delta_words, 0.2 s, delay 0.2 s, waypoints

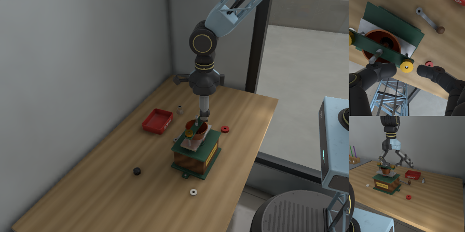R 71 575 718, 0 100 0, 7 0 100, 36, tips 0 -31 158, 30 124 157, 0 28 160, -30 125 157. Camera 767, -4 63 77, 100 6 0

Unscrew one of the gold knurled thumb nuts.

R down 2 ccw 1 open 1t500501500i500500500m500499500r500500500
